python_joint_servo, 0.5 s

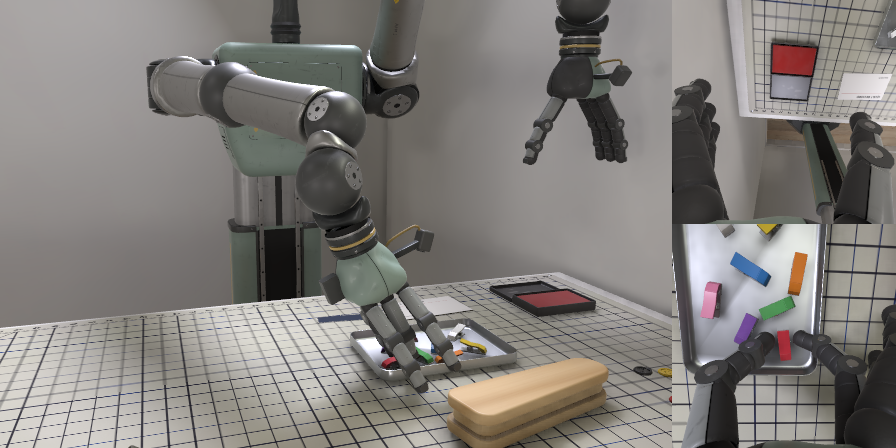R joints 90 -7 -121 20 -60 47 124, 727 -12 24, 2 38 -93, 99 10 7, 17, tips 0 -18 145, 23 91 138, 0 16 147, -23 91 138. L joints 135 -15 129 86 68 45 -64, 578 342 249, 0 0 -100, 0 -100 0, 126, tips 0 76 145, 23 -74 147, 0 -74 147, -23 -74 147. Torso joints 745. Camera 1391 -295 331, -94 29 -20, 29 96 -1
right.servo_j([1.567, -0.119, -2.120, 0.343, -1.052, 0.815, 2.170])
right.gripper.move(0.017)
right.move_thumb(0.000, -0.018, 0.145)
right.move_index(0.023, 0.091, 0.138)
right.move_middle(0.000, 0.016, 0.147)
right.move_ring(-0.023, 0.091, 0.138)
left.servo_j([2.364, -0.256, 2.259, 1.502, 1.194, 0.785, -1.125])
left.gripper.move(0.126)
left.move_thumb(0.000, 0.076, 0.145)
left.move_index(0.023, -0.074, 0.147)
left.move_middle(0.000, -0.074, 0.147)
left.move_ring(-0.023, -0.074, 0.147)
torso.move(0.745)

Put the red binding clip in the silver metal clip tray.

right.servo_j([1.598, -0.104, -2.065, 0.365, -1.114, 0.782, 2.134])
right.gripper.move(0.019)
right.move_thumb(0.000, -0.019, 0.145)
right.move_index(0.023, 0.103, 0.129)
right.move_middle(0.000, 0.017, 0.147)
right.move_ring(-0.023, 0.103, 0.129)
left.servo_j([2.365, -0.256, 2.259, 1.502, 1.194, 0.785, -1.125])
